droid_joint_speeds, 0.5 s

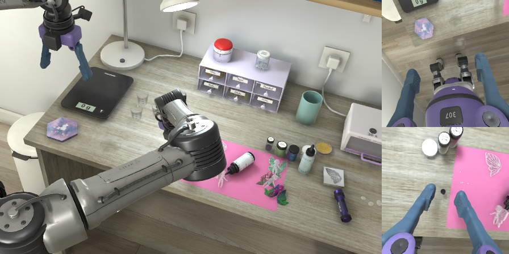R joints 95 41 -124 79 -96 47 -129, 624 -333 57, 33 -4 -94, -12 -99 0, 36. L joints 106 -4 -88 62 -76 98 -113, 509 -63 321, 0 0 -100, 0 -100 0, 100. Torso joints 195. Camera -253 -601 1053, 68 18 -71, 33 -94 7

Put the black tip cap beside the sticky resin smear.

[-0.15, -0.06, -0.01, -0.12, -0.05, -0.11, 0.02, 0.64, 0.00, 0.00, 0.00, 0.00, 0.00, 0.00, 0.00, 0.00, 0.000]
